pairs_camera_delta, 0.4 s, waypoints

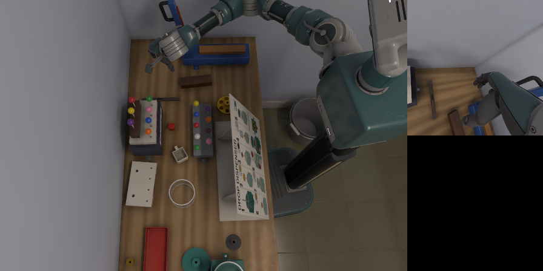R -153 -283 1195, 12 28 95, -70 -66 28, 79, tips 15 -1 124, 24 93 125, 6 93 125, -10 40 66, -22 39 59. Camera 1268, 1 -34 -94

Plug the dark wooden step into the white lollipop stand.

position x=+65 y=+21 z=+135 rotation rx=+1.3 ry=+12.7 rz=+21.5 grip=-6 thumb thumb_x=+0 thumb_y=+3 thumb_z=+0 index index_x=+0 index_y=-1 index_z=+0 middle middle_x=+0 middle_y=-1 middle_z=+0 ring ring_x=+0 ring_y=+1 ring_z=+0 little little_x=+1 little_y=+0 little_z=+0
